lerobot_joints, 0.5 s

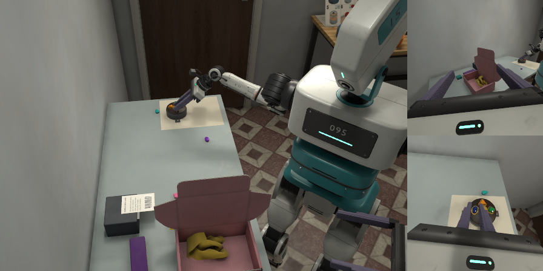R joints -44 10 92 99 -115 63 -27, -8 -750 64, 42 -57 -71, -80 -59 0, 22. L joints 11 31 12 123 -74 77 -37, 409 129 318, 27 -96 -12, -96 -27 6, 128. Torso joints 378. Base. Camera 989 148 1085, -60 -44 -67, -60 80 0
{"right_j1.pos": -44.1, "right_j2.pos": 9.5, "right_j3.pos": 91.9, "right_j4.pos": 98.8, "right_j5.pos": -115.2, "right_j6.pos": 63.5, "right_j7.pos": -27.2, "right_grip.pos": 17, "left_j1.pos": 11.3, "left_j2.pos": 30.8, "left_j3.pos": 12.3, "left_j4.pos": 123.4, "left_j5.pos": -74.2, "left_j6.pos": 77.4, "left_j7.pos": -36.5, "left_grip.pos": 100, "t1.pos": 378.1, "forward.pos": 0.0, "left.pos": 0.0, "turn_left.pos": 0.0}

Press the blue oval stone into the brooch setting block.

{"right_j1.pos": -48.9, "right_j2.pos": 9.6, "right_j3.pos": 99.3, "right_j4.pos": 105.5, "right_j5.pos": -110.2, "right_j6.pos": 70.2, "right_j7.pos": -22.7, "right_grip.pos": 55, "left_j1.pos": 11.3, "left_j2.pos": 30.8, "left_j3.pos": 12.4, "left_j4.pos": 123.4, "left_j5.pos": -74.2, "left_j6.pos": 77.4, "left_j7.pos": -36.5, "left_grip.pos": 100, "t1.pos": 377.6, "forward.pos": -0.1, "left.pos": 0.0, "turn_left.pos": 0.0}
